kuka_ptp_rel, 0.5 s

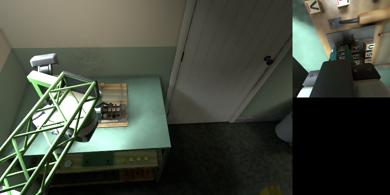R joints -89 61 102 122 -59 -96 -146, 624 110 55, 0 0 -100, 92 38 0, 23. Torso joints 499. Base. Camera -30 -364 1266, 59 14 -79, 31 -95 6

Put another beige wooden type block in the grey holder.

PTP_REL {A1 -0.18, A2 -0.46, A3 0.67, A4 -0.53, A5 0.73, A6 0.48, A7 0.36}
GRIP(32.8)
